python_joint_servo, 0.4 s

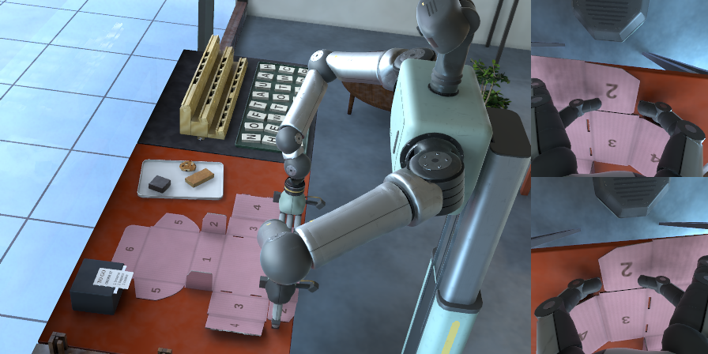R joints 64 45 -105 115 -60 -29 63, 358 -172 9, 1 8 -100, 0 100 8, 48, tips 0 -33 129, 23 103 129, 0 32 131, -23 103 129. L joints 77 37 -122 114 -51 -24 70, 361 154 8, 0 -8 -100, 0 100 -8, 47, tips 0 34 129, 23 -101 130, 0 -32 131, -23 -101 130. Torso joints 897. Base. Camera 367 1333 1344, 4 -80 -60, -99 -11 8
right.servo_j([1.112, 0.783, -1.833, 1.999, -1.054, -0.509, 1.099])
right.gripper.move(0.048)
right.move_thumb(0.000, -0.033, 0.129)
right.move_index(0.023, 0.103, 0.129)
right.move_middle(0.000, 0.032, 0.131)
right.move_ring(-0.023, 0.103, 0.129)
left.servo_j([1.339, 0.645, -2.134, 1.989, -0.888, -0.417, 1.228])
left.gripper.move(0.047)
left.move_thumb(0.000, 0.034, 0.129)
left.move_index(0.023, -0.101, 0.130)
left.move_middle(0.000, -0.032, 0.131)
left.move_ring(-0.023, -0.101, 0.130)
torso.move(0.897)
base.move(0.000, 0.000, 0.000)

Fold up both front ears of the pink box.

right.servo_j([1.113, 0.786, -1.832, 1.997, -1.052, -0.504, 1.093])
right.move_index(0.023, 0.102, 0.129)
right.move_ring(-0.023, 0.102, 0.129)
left.servo_j([1.339, 0.643, -2.134, 1.988, -0.890, -0.420, 1.229])
left.move_index(0.023, -0.103, 0.129)
left.move_middle(0.000, -0.031, 0.131)
left.move_ring(-0.023, -0.103, 0.129)
